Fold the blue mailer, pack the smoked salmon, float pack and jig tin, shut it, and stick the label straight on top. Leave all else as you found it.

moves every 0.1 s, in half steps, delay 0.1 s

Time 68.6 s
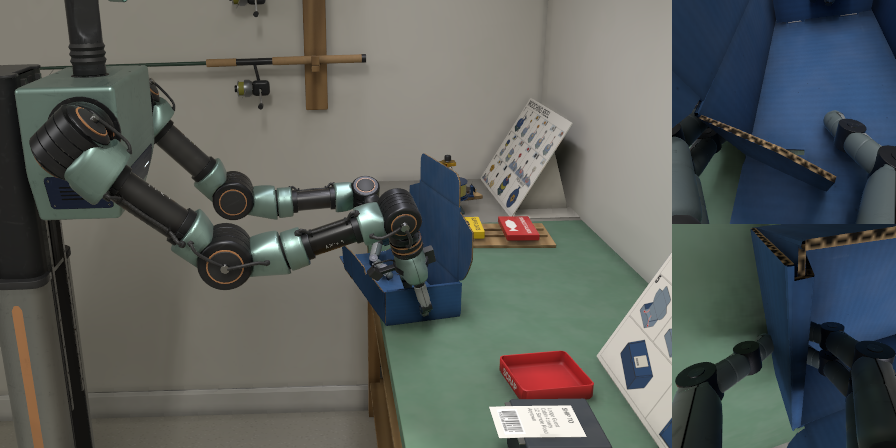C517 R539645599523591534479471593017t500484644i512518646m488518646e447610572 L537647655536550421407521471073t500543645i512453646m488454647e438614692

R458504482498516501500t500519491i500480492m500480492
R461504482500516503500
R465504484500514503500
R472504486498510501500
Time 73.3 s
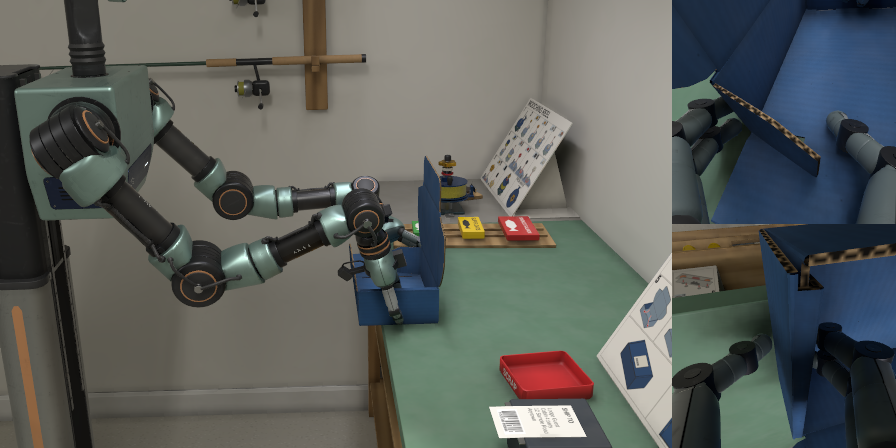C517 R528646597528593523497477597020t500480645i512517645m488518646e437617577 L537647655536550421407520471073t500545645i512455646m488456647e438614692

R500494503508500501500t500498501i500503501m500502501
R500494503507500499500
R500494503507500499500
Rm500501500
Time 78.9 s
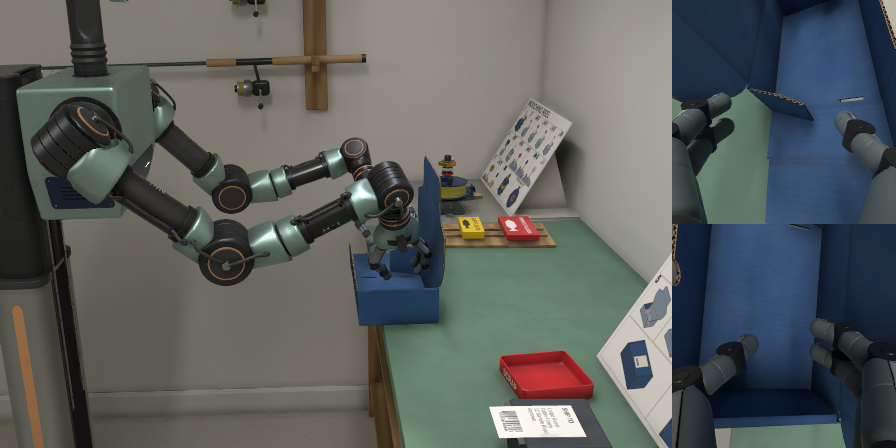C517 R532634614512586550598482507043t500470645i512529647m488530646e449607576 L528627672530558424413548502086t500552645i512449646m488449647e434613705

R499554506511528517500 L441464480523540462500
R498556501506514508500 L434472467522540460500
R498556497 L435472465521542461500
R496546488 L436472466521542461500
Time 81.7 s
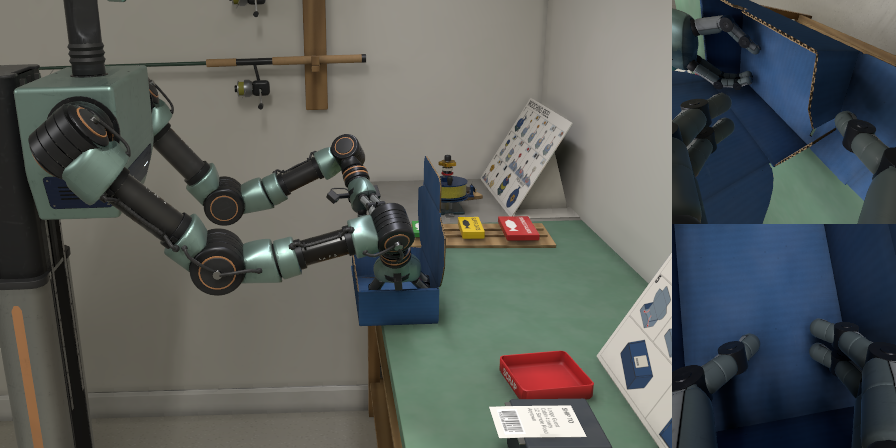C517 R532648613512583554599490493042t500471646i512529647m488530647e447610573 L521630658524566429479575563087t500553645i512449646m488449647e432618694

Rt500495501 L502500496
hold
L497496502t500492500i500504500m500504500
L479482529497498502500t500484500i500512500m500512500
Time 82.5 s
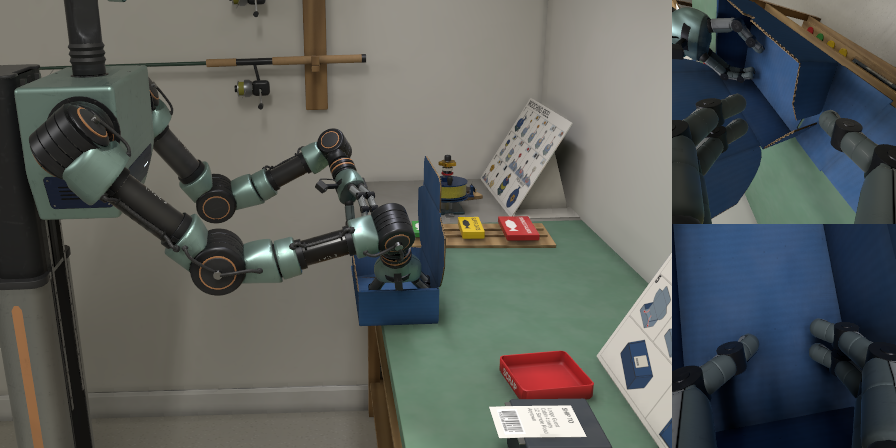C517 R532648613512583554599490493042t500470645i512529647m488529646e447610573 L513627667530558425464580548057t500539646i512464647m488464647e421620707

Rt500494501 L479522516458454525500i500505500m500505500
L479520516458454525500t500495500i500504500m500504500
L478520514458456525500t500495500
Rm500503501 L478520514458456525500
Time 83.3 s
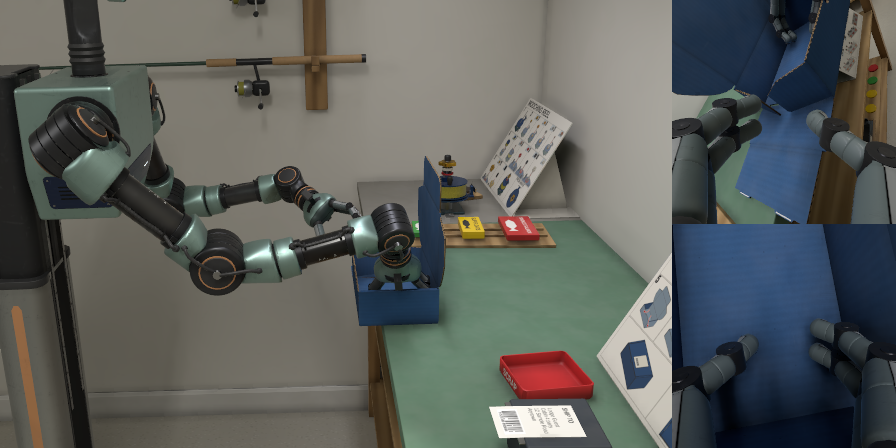C517 R532648613512583554599490493042t500470645i512529647m488529646e447610573 L505635675565531430431563463040t500530645i512472646m488472647e388624718

Rm500504501 L477520513460454523500
L479518512458454525500
L480518513460456523500
L480518513458454525500
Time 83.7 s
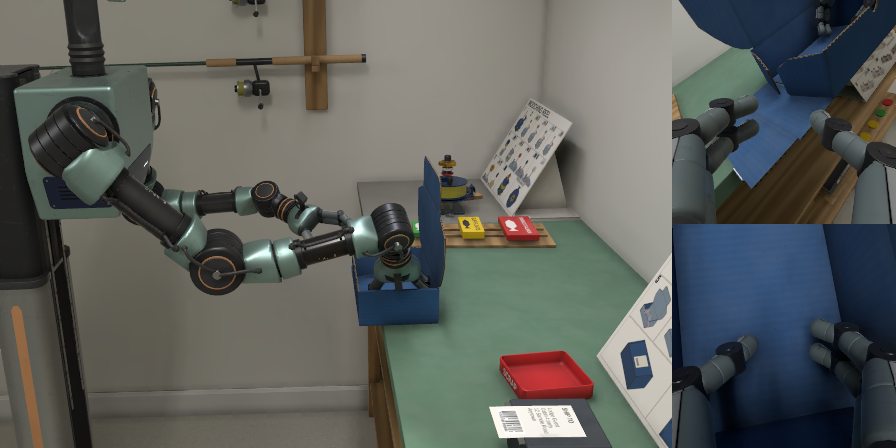C517 R532648613513583554599490493042t500470645i512529647m488529646e447610573 L501639679580525446441534427043t500531646i512471646m488471647e375624716

L479518512460454526500
L480516510461456525500
L483514511463456524500
Rm500505501 L483514511463456524500
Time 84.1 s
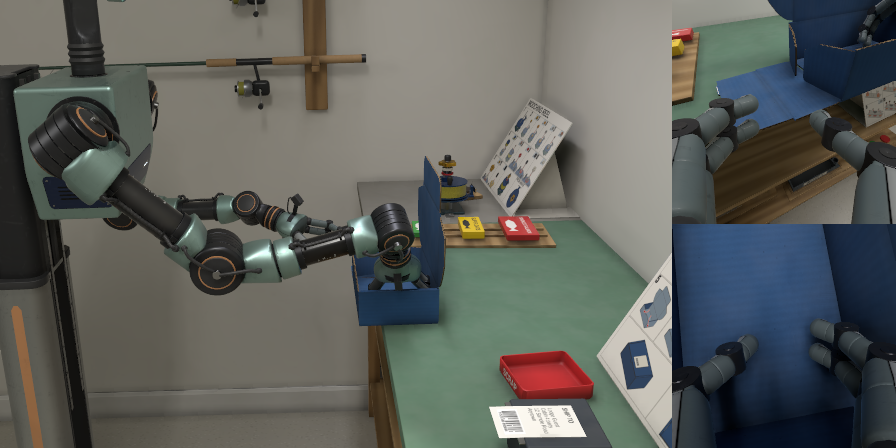C517 R532648613513583554599490493042t500470645i512529647m488529646e447610573 L497642682590528467465502407043t500531646i512471646m488471647e365625709

L481516512460456523500
L494542502471468518500
L510578487486484508500
Rt500493502 L515572483
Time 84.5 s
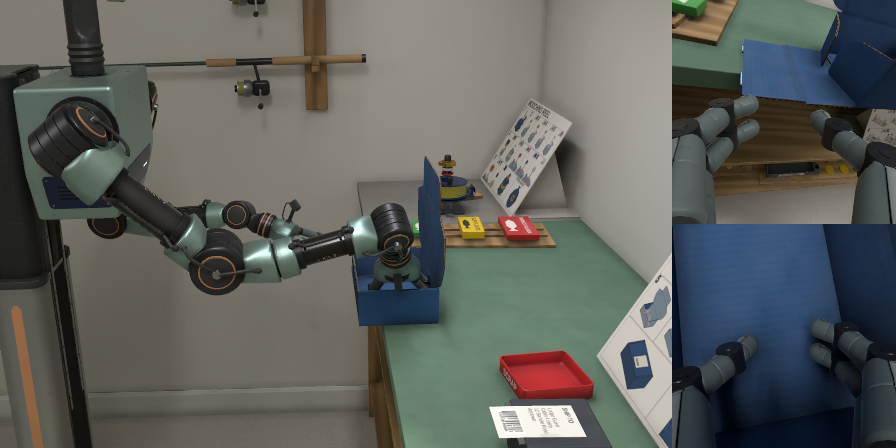C517 R532648613513583554599490493042t500470645i512529647m488529646e447610573 L496652683592534481488479403043t500531646i512471646m488471647e363628696

L508532491
L502506496501500502500
hold
hold
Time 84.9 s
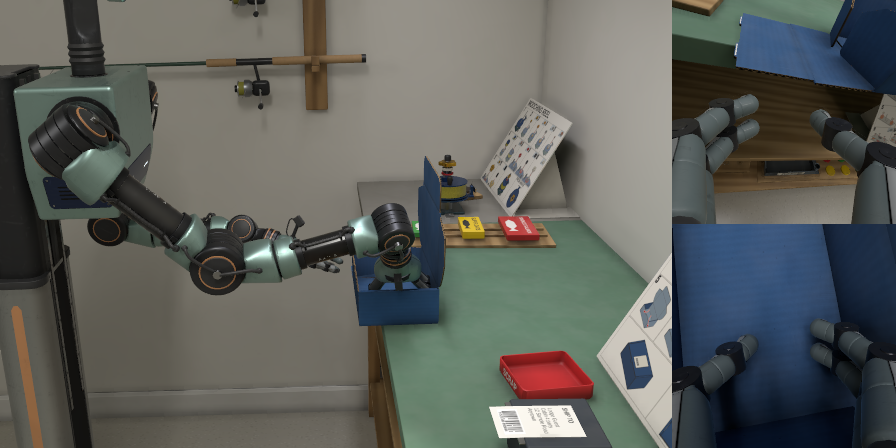C517 R532648613512583554599490493043t500470645i512529647m488530647e447610573 L496656682592534481488479403043t500531646i512471646m488471647e364629693

hold
hold
L500498500
hold
hold
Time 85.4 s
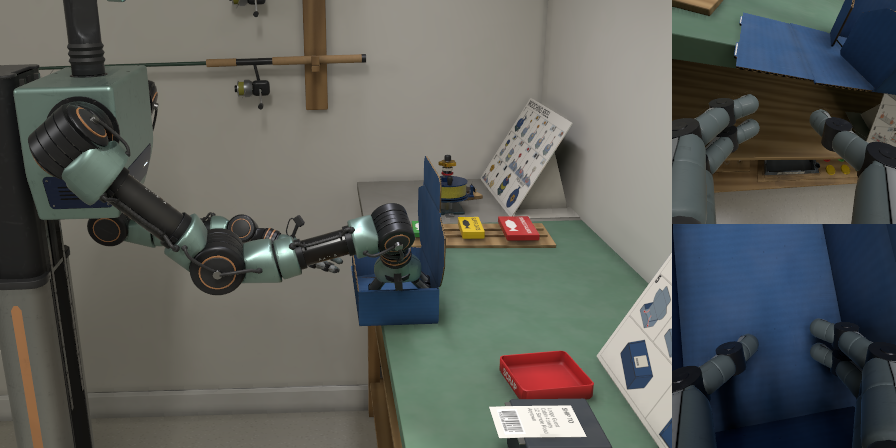C517 R532648613512583554599490493043t500470645i512529647m488530647e447610573 L496656682592535481488479403043t500531646i512471646m488471647e364629693

Rm500503501 L525510486502504499500
L549518475502506499500
L562516472502506499500
L561506478507504499500
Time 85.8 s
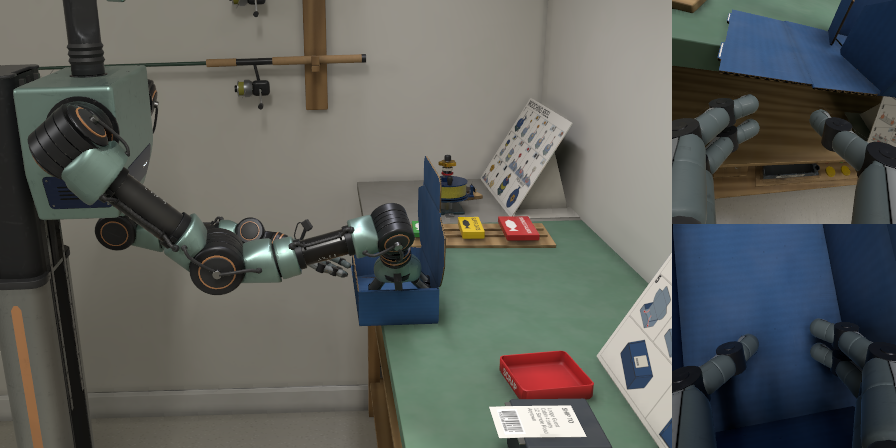C517 R532648613512583554599490493043t500470645i512529647m488530647e447610573 L505659679592534479485480403043t500531646i512471646m488471647e372632689

Rt500494501 L541492488519510498500
Rm500503500 L518482497533520497500
L504474502542526495500
L504472502544526494500
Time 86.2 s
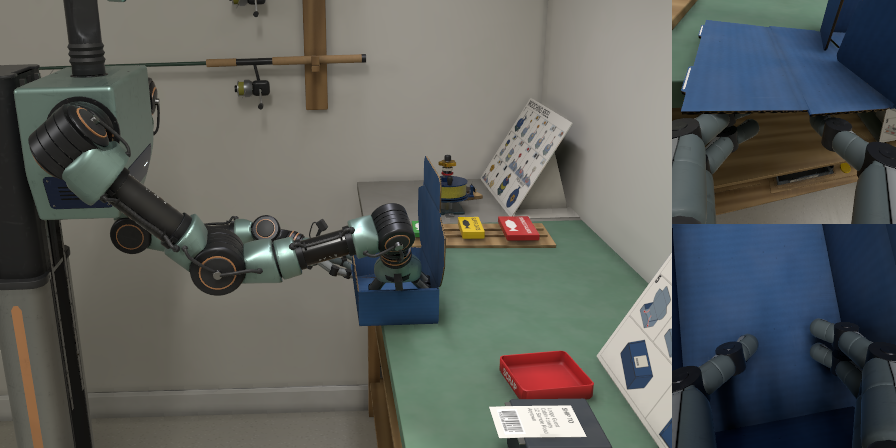C517 R532648613512583554599490493043t500470645i512529647m488530646e447610573 L510656677590537475473501404043t500531646i512471646m488471647e378632690

Rm500502501 L507470499542526493500
L509464495541526491500
R495520494497500500500m500501501 L509460493541528491500
L510458490540528489500
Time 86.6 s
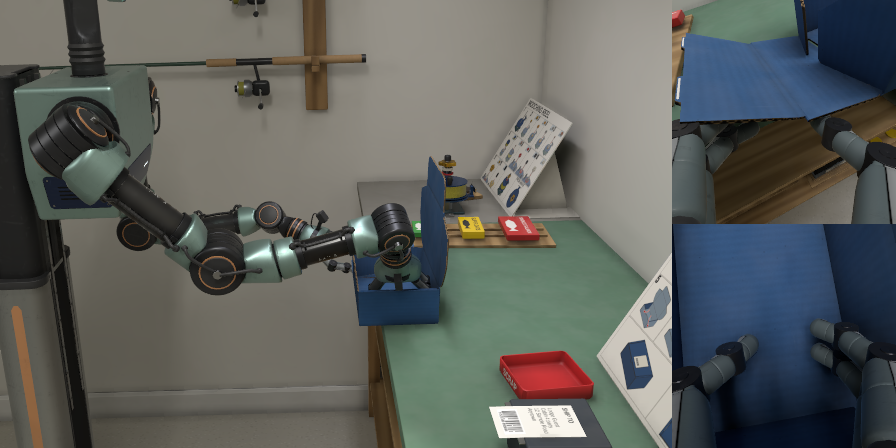C517 R532648613513583554599490492043t500470645i512529647m488530647e447610573 L511649677587539470457530415043t500531646i512471646m488471647e382632694

L511462484535526480500
L508462478528524471500
Rt500494502 L509460473526526468500
L510462470526526468500
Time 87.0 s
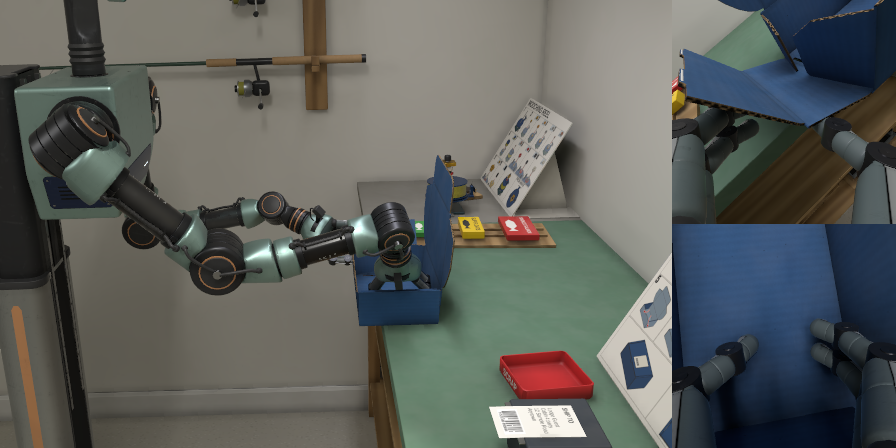C517 R532647613513583554599490492043t500470645i512529647m488531647e447610573 L513642674587532462451557434043t500530645i512470646m488471647e383632695

Rt500494502m500500501 L511464469529526472500
Rm500499500 L510468467531526481500
L512472463535528490500i500502500
Rm500498500 L514474459539528498500i500503500
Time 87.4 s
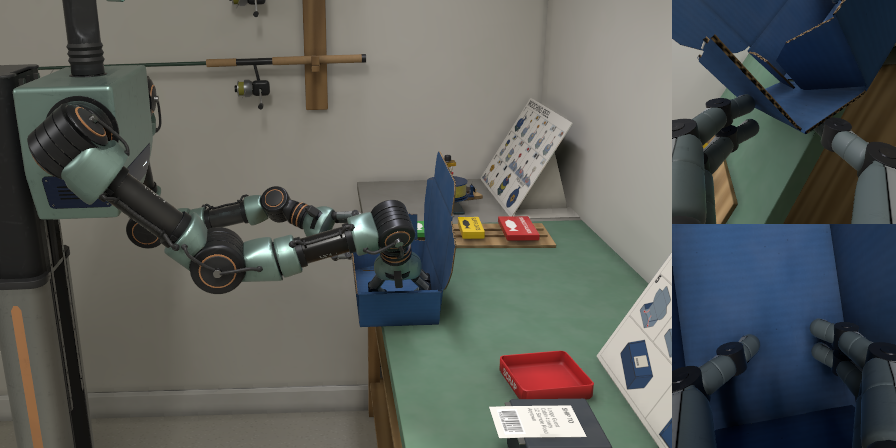C517 R532648613512584553599490493043t500470645i512529647m488531647e447610573 L514636668583529452450577460046t500533646i512469647m488471647e388632695

Rt500494502 L510478464540526499500
L507482469540526502500t500498500
Rm500499500 L508486474540528502500t500497499
Rm500498500 L508490478536532505500
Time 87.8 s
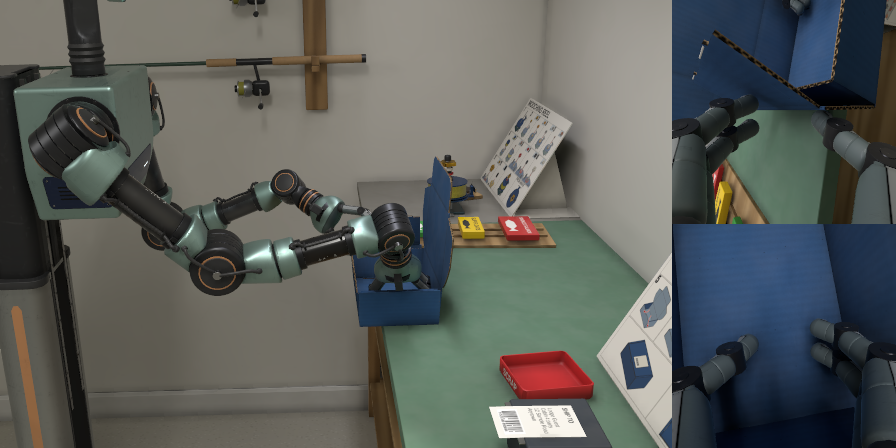C517 R532648612512583554599490493043t500470645i512529647m488531647e447610573 L516633662573544448445583494044t500532646i512471647m488471647e398632691

L508496481535534506500i500499500
L509498483533534507500t500499500
L511502484535534509500t500500501
L512504486536534510500t500501501
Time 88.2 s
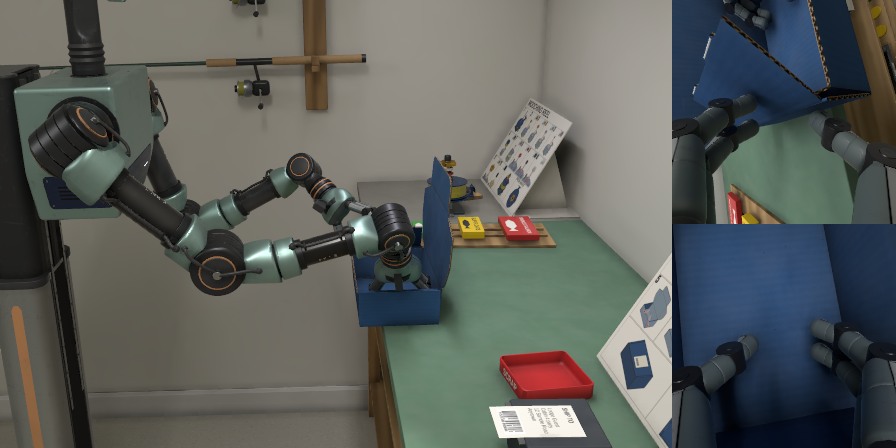C517 R532648612512583554599490493043t500470646i512529647m488531647e447610573 L517633658557561445445578529043t500530645i512469647m488471647e411629688

Rm500497500 L516510485535532513500t500501500i500501500
Rm500497499 L519512485537532515500
L521514484535534509500
Rm500497499 L522514486532536503500i500501500
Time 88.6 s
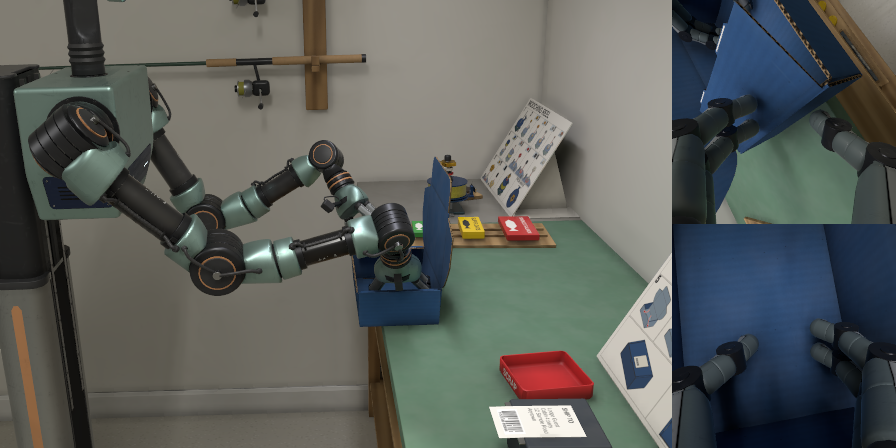C517 R532648612512583554599490493042t500470645i512529647m488529646e447610573 L520635655540578451451563560043t500531645i512470646m488471647e426623681

Rt500494501 L525520486532538498500
L527522489531538494500
L521524491526536488500
L515522493519536485500
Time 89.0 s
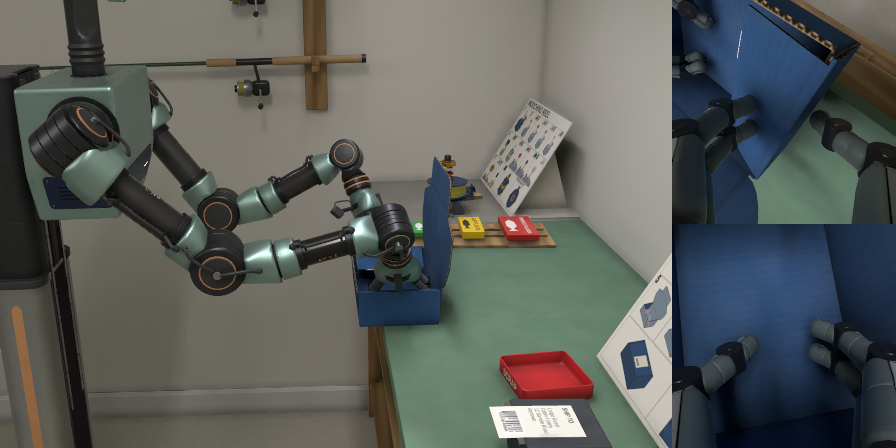C517 R532648612512583554599490493042t500470645i512529647m488528646e447610573 L525639653531586458473550583043t500531645i512471646m488470646e433618675

L511522494516536485500i500501501
Rm500500501 L509522493516534485500
L505516496510522490500
L502508499
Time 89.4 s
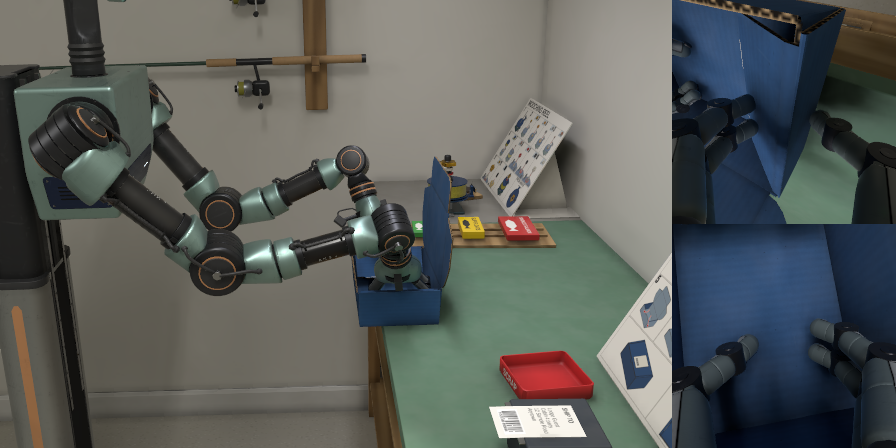C517 R532648612512583554599490493042t500470645i512529647m488528646e447610573 L527642652530587460498543590044t500531645i512469647m488470647e434617674

Rm500501501 Li500503500
hold
Rt500495502m500502501 Lt500496500i500502500m500504500
L500504500503498500500t500495500m500505500
L500506500503496500500t500501500i500501499m500505500
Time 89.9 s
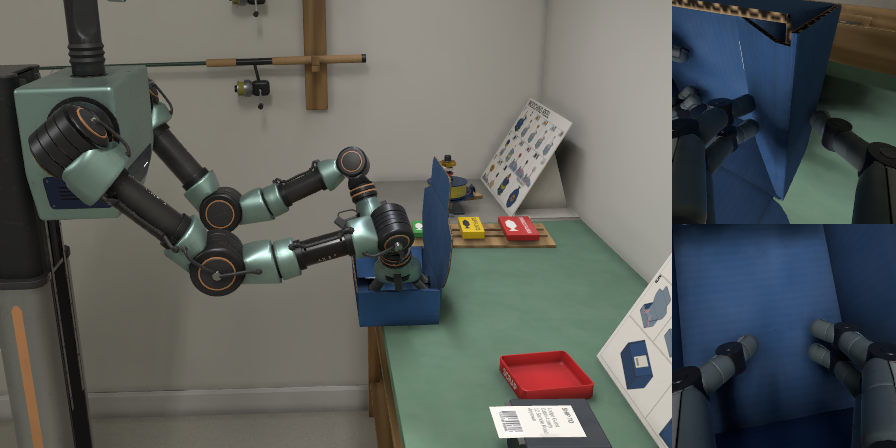C517 R532648612513583554599490492042t500470645i512529647m488528646e447610573 L527643652530587460499542591042t500530645i512469647m488472647e434617673

Rm500502501 L501506502503496500500t500492498i500509498m500507498
L501506502503498500500t500481494i500516496m500514496
Rm500503501 L501506504504498499500t500473490i500522494m500519494
L500502503503498500500t500477491i500518495m500517494
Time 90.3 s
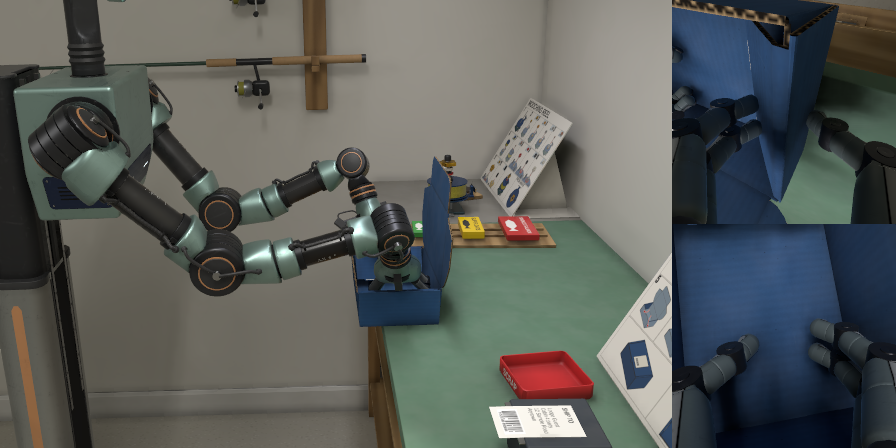C517 R532648612513583554599490493042t500470645i512529647m488528647e447610573 L527644653530588463498539592029t500524644i512477645m488478645e434617673

L500498500503500500500t500477491i500514496m500517495
L500496497i500511497
Rm500504501 L500498497502500499500t500479492i500512497m500515495
L500498500502498499500t500478491i500513496m500516494
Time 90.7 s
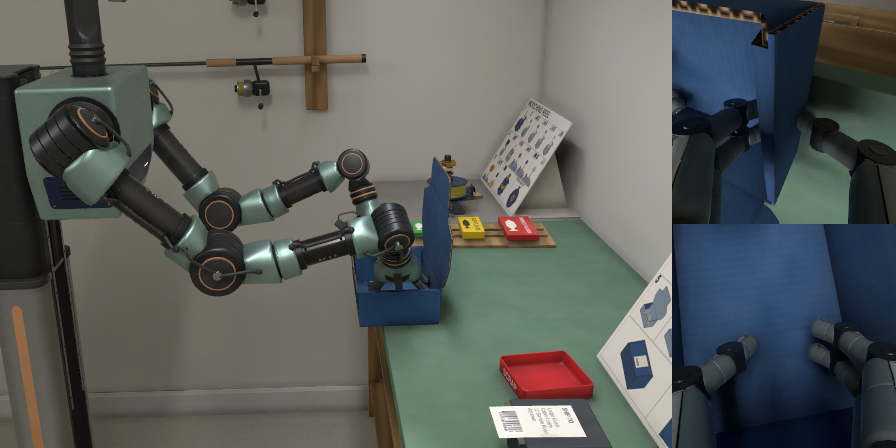C517 R532648612512583554599490493042t500470645i512529647m488528647e447610573 L527644654530589465498537593018t500518643i512483644m488483645e434617672

L500500500503498500500i500514496m500517494
Rm500504501 L501502502503498500500t500478490
Rt500494501m500505501 L500502503503500500500
L501502504503500500500
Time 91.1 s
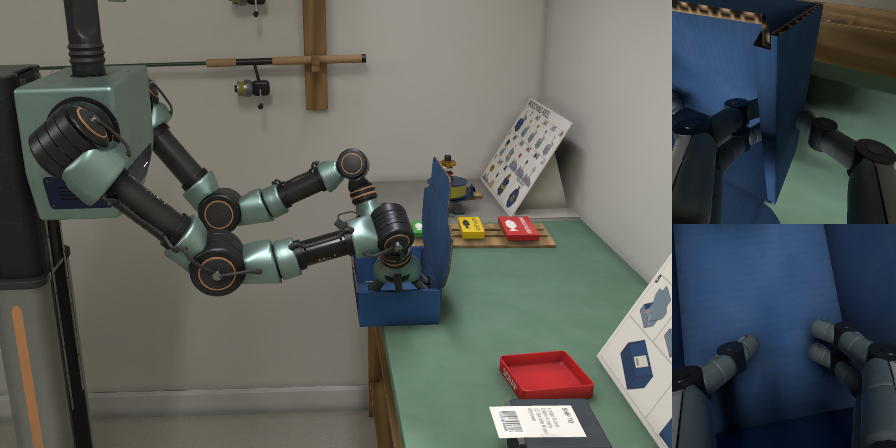C517 R532648612512583554599490493042t500470645i512529647m488529647e447610573 L527644654530590467497535594017t500517644i512483645m488483645e434617672

L500504510504500499500
L500504513i500515495m500519493
L500504513503498500500
Rm500506501
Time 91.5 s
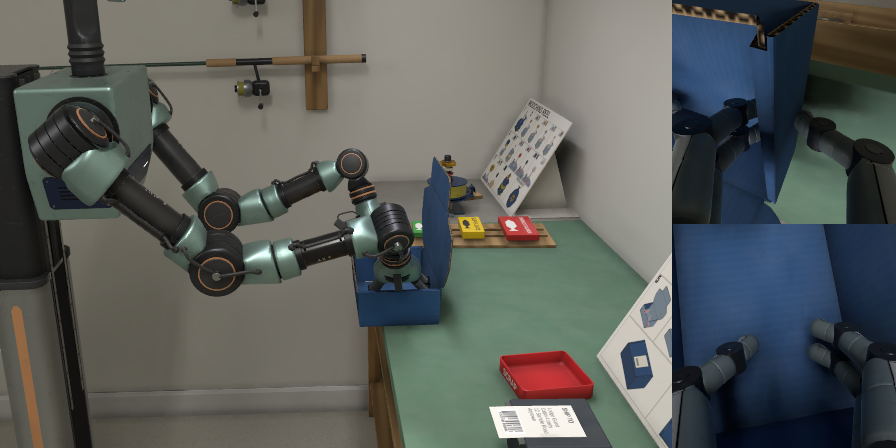C517 R532648612513583554599490493042t500470645i512529647m488529646e446610573 L527644654530590468498534594017t500516643i512482645m488482646e434617672

L500506510504498502500t500481491i500517494m500520492
L500506510506500501500
hold
L500506510506498501500
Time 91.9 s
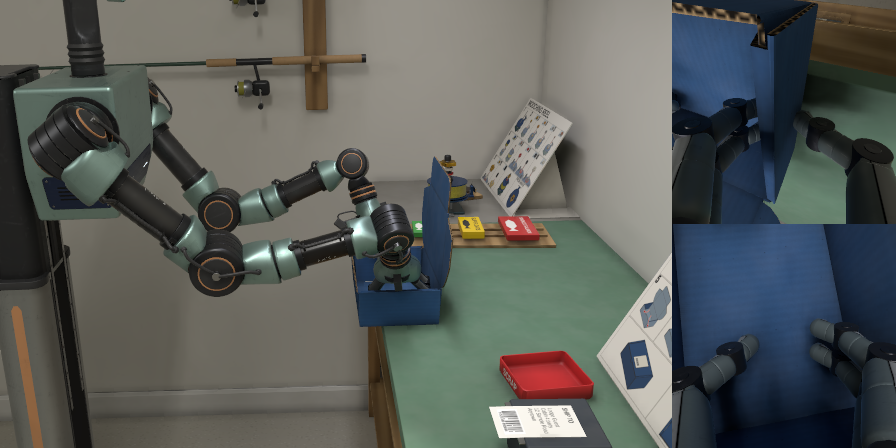C517 R532648612513583554599490492042t500470645i512529647m488530646e447610573 L527644655530590470498533595017t500515643i512482646m488482646e434617671

Rt500493502
L500506510506498501500
hold
L500506510506498501500
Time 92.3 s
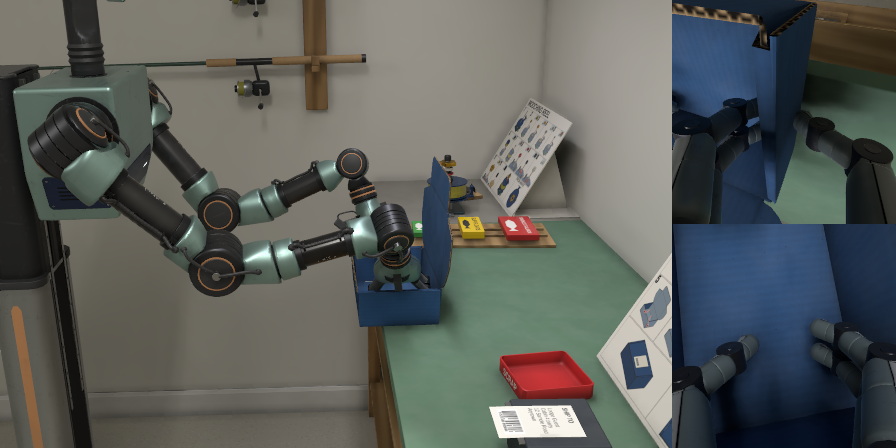C517 R532648612513583554599490492043t500470645i512529647m488531647e447610573 L527644655530591471498531595016t500515643i512482646m488482646e434617671

L500506510506498501500
Rm500503501 L500506510506500501500
L500506510506500501500
Rm500502501 L500508510506498501500
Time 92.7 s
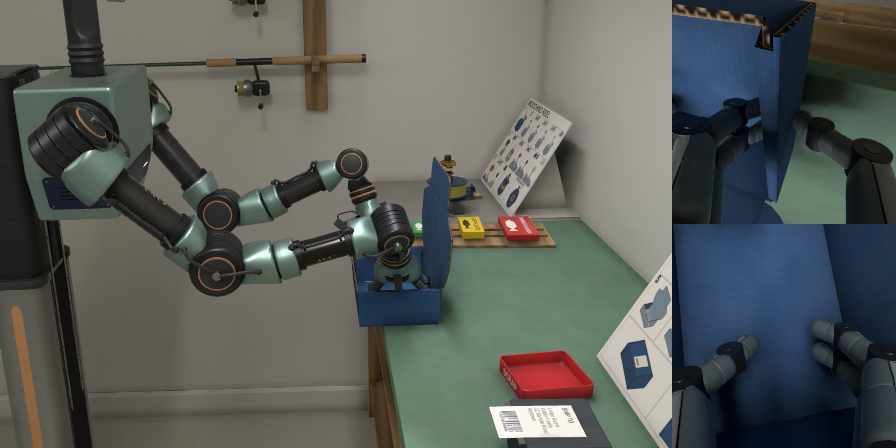C517 R532648612513583554599490493043t500470645i512529647m488531647e447610573 L527644655530591473498529596016t500515643i512482646m488482646e434617670

L500508510506498501500
hold
Rm500502500 L501508512504498502500
Rm500501500
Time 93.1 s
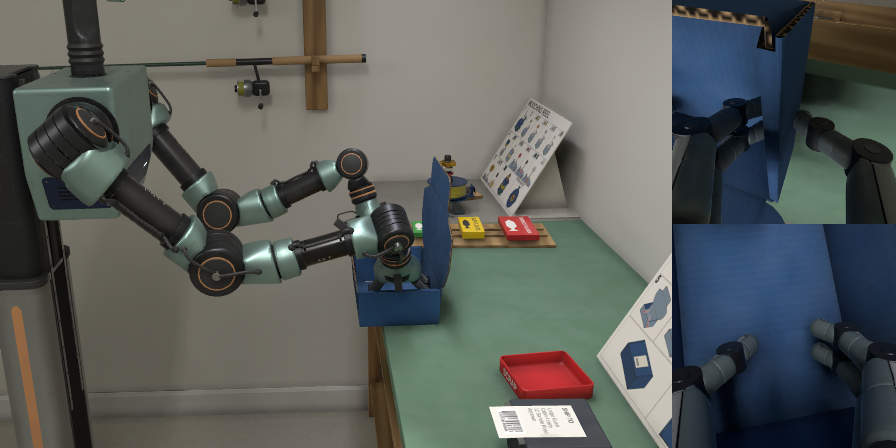C517 R532648612513583554599490492043t500470645i512529647m488531647e447610573 L527644654531592474498528596016t500515643i512482645m488482645e434617669

Rt500493501
hold
hold
Rm500500501 L500506513490500500500
L499506516479500499500
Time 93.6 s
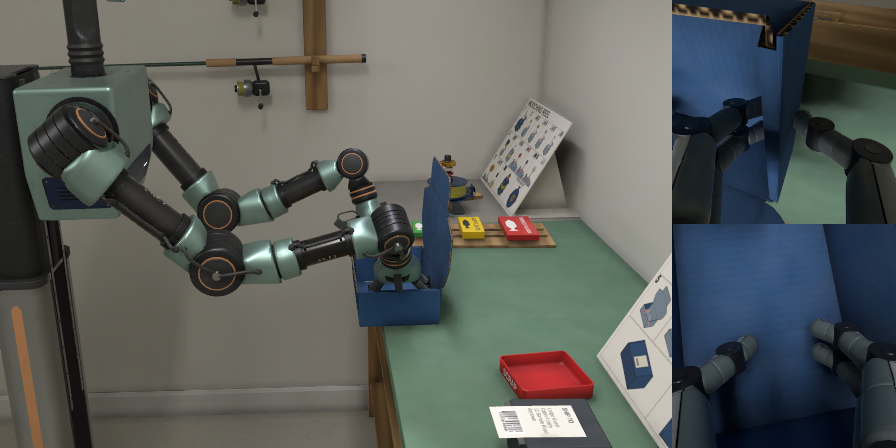C517 R532648612513583554599490492043t500470645i512529647m488531647e447610573 L527644654530592474498528596016t500515643i512482645m488482645e434617671

L501506517473498501500
L501504517470498500500t500482492m500522491
Rt500495501 L501502517470498500500
L501500517469498499500t500484493i500520492m500525489
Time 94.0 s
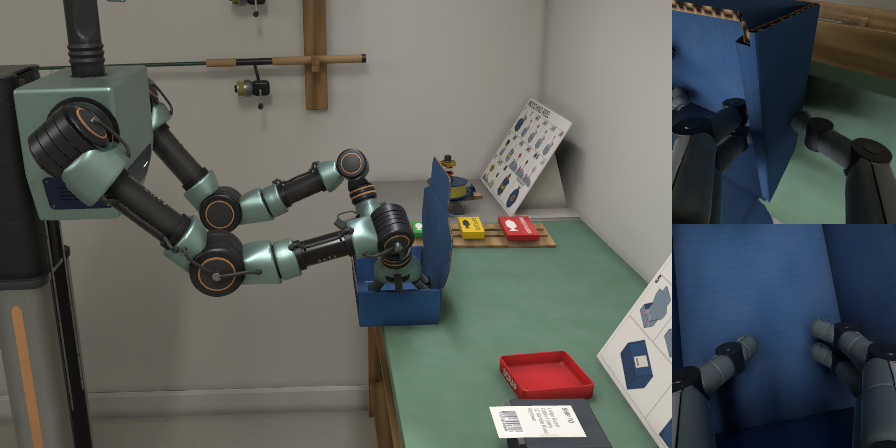C517 R532648612513583554599490492043t500469645i512529647m488530647e447611573 L527644655530584456498547588016t500513643i512480647m488480647e433618680

L501500514469498499500
Rm500501500 L501498514470498498500
Rt500496502m500501500 L501496512479498499500t500487494i500521491m500528487
Rm500501500
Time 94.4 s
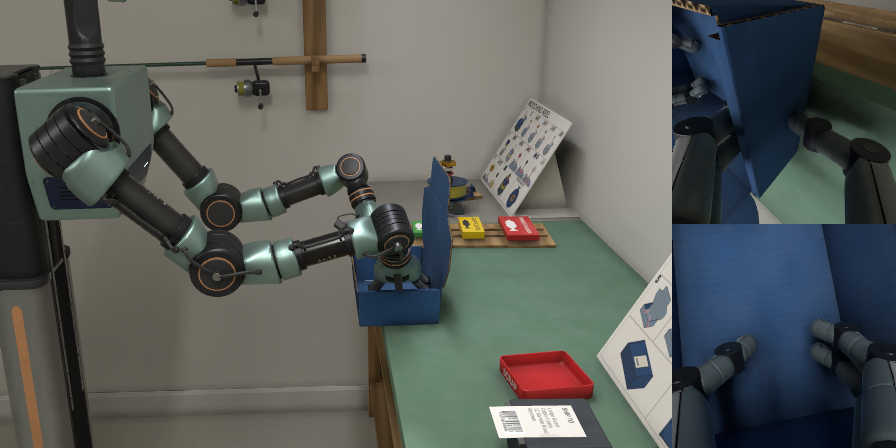C517 R532648613513583554599489492044t500469645i512529647m488530647e446611573 L527645656531574440498564577014t500512642i512482647m488479647e431619687

Rm500499500
Rm500499500 Li500516493
L502496506507498499500
L501498504516498501500
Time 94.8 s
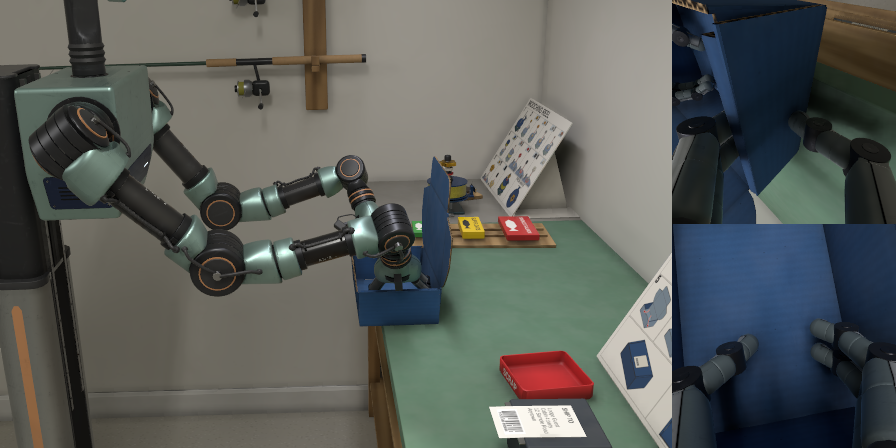C517 R532648613512583554599490493043t500470646i512529647m488531647e447610573 L527645656531573439498564577012t500512642i512484646m488481647e432619686

L501502502521498501500
Rm500498500 L501504502524498502500
L501506502526498500500
L501508502528498501500
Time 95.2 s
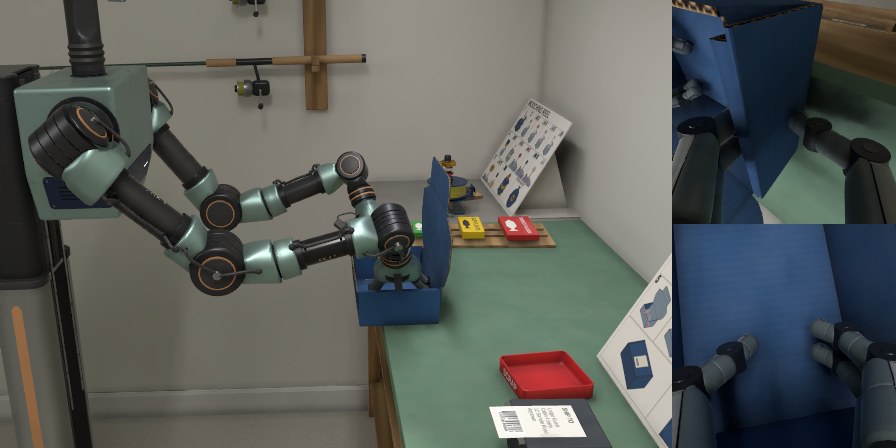C517 R532648613512583554599490493043t500470646i512529647m488531647e447610573 L527645656531582452498551586011t500512642i512485645m488483645e433618680

Rt500495501 L500508500531498501500i500513495m500521490
Rm500497500 L500510500532498503500
L502512499532498503500
L500512500530500502500
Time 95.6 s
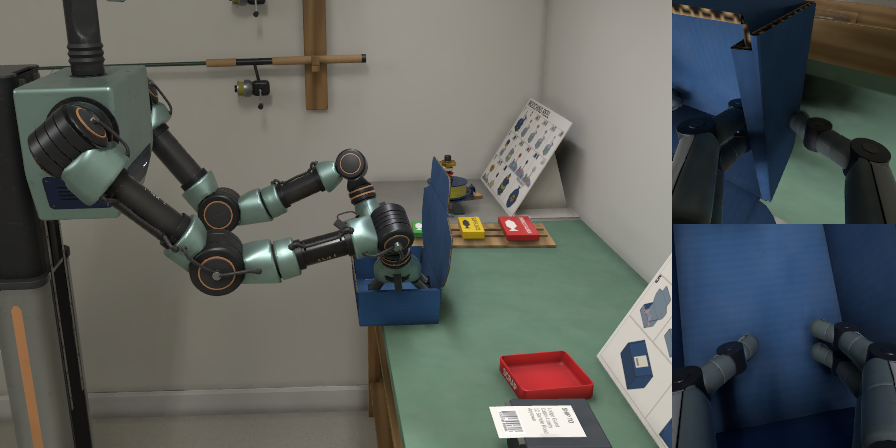C517 R532648613513583554599490492043t500470645i512529647m488531647e447610573 L527645655531590470498532595010t500513643i512486644m488485644e434617670

Rm500497500 L501512502520500503500t500486494i500511496m500518493
hold
hold
Rm500496499 L501512507488498501500t500484492m500516494
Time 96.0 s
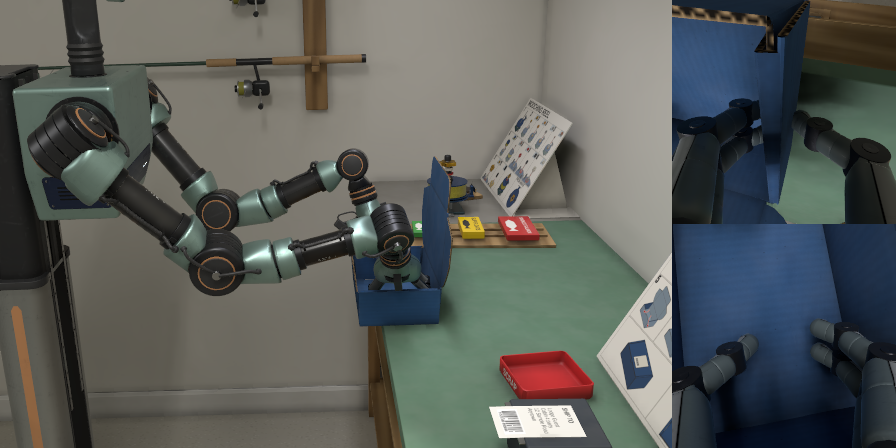C517 R532648613513583554599490492043t500470645i512529647m488530647e447610573 L527645655531593480498522598010t500514643i512487644m488487643e434616667

L500510510474498502500
L500508513467500500500
L500506513464500500500
L500504513464500500500t500486493m500518492
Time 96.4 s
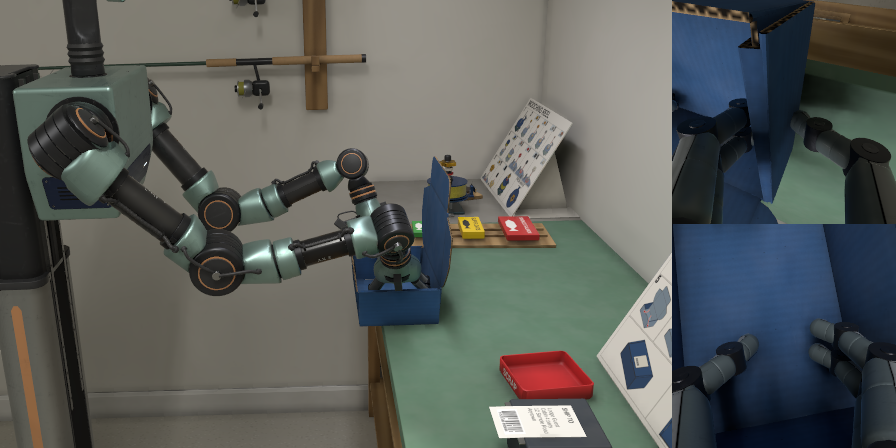C517 R532648613513583554599490492042t500470645i512529647m488529646e447610573 L527645656531588464498539592010t500513642i512486645m488485644e433618676

Rm500498500 L500502513464498500500
Rt500496501 L501500512464498500500t500487495i500513495m500521491
L500496510467498500500
Rm500499501 L500494510479498499500t500489495m500523489
